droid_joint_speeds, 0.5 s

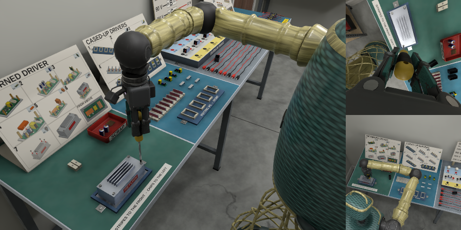R joints 89 13 98 110 -88 -97 -135, 560 177 218, -1 0 -100, 79 -61 -1, 31. Torso joints 637. Base. Camera 197 647 726, 37 -69 -62, -87 -49 3

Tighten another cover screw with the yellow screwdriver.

[0.00, 0.00, -0.02, 0.00, -0.01, 0.03, 0.71, 0.77, -0.003, 0.000, 0.000, 0.000]
